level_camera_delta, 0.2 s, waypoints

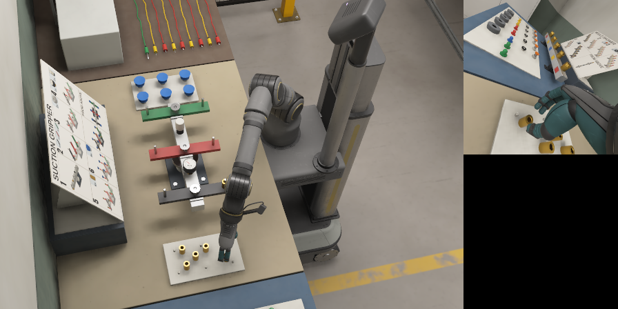R 60 1610 775, 0 100 0, -32 0 -95, 28, tips 12 19 105, 20 60 106, 6 60 106. Base. Camera 2491, 4 82 57, 100 -5 0

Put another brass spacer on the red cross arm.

R501505500500501500501t500500500 B500500500
